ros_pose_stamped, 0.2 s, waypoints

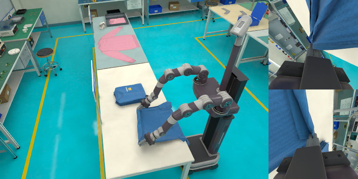R 669 -210 98, 73 -1 -69, 68 -1 73, 4. L 744 207 110, 84 1 -54, -43 63 -65, 7. Base. Camera 910 1102 1536, -12 -74 -66, -98 19 -4
right_pose: {position: {x: 0.6688, y: -0.2101, z: 0.0983}, orientation: {x: 0.655, y: 0.643, z: 0.278, w: 0.283}}
right_gripper: {position: 0.0039}
left_pose: {position: {x: 0.7443, y: 0.2067, z: 0.1102}, orientation: {x: -0.381, y: 0.790, z: -0.202, w: 0.435}}
left_gripper: {position: 0.0066}
base: {forward: 0.0000, left: 0.0000, turn_left: 0.000}

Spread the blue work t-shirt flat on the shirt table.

right_pose: {position: {x: 0.6698, y: -0.2102, z: 0.0975}, orientation: {x: 0.652, y: 0.643, z: 0.279, w: 0.290}}
right_gripper: {position: 0.0000}
left_pose: {position: {x: 0.7453, y: 0.2065, z: 0.1092}, orientation: {x: -0.381, y: 0.791, z: -0.202, w: 0.434}}
left_gripper: {position: 0.0061}
base: {forward: 0.0534, left: 0.0009, turn_left: 0.000}
